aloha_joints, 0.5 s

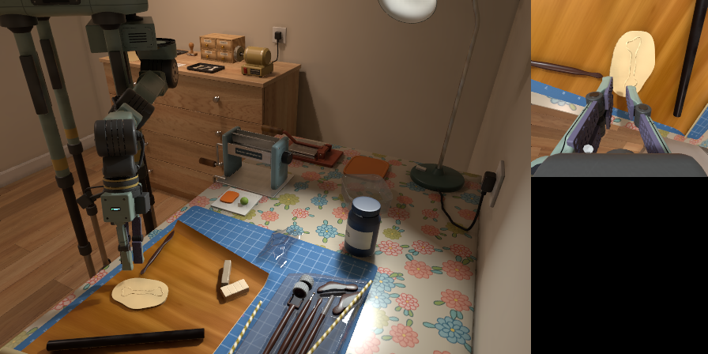R joints 109 84 -44 30 -138 91 106, 100 -764 64, -6 -25 -97, -25 -93 26, 18. Torso joints 579. Camera 192 -1396 582, 26 83 -49, 96 -29 1
[1.908, 1.458, -0.768, 0.524, -2.415, 1.584, 1.857, 0.15, 0.579]

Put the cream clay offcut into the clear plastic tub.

[1.840, 1.484, -0.778, 0.375, -2.419, 1.522, 1.851, 0.12, 0.579]
